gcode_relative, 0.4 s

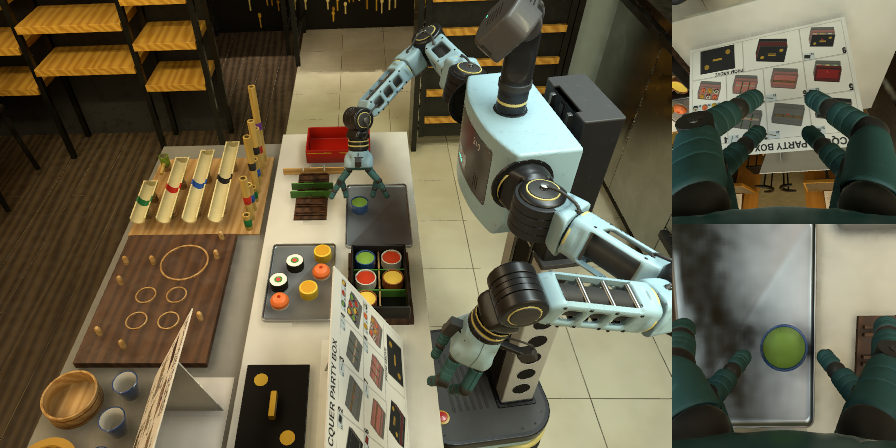R 335 -275 874, 6 42 -91, 99 -14 0, 112, tips 18 -79 124, 19 80 124, -19 40 131, -19 -40 131. L 298 480 1121, 32 -12 -94, 35 94 0, 34, tips 19 25 131, 19 -25 131, -19 -25 131, -19 25 131. Base. Camera 490 948 1898, -5 -73 -68, -99 11 -5

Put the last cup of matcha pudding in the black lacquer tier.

T1 G91 G1 X-0.7 Y0.2 Z-10.6
T2 G91 G1 X0.0 Y0.0 Z0.0 A0.0 B0.0 C0.0 S33.9
